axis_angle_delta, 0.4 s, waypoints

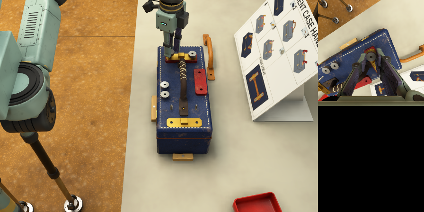R 609 220 976, 0 0 -100, 55 83 0, 22. Base. Camera 521 -524 1639, 4 62 -78, 100 -8 -1

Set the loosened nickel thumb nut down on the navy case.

position: -0.1 -0.3 2.2; rotation: 0.00 0.00 -1.00 8.9; gripper: 1.8
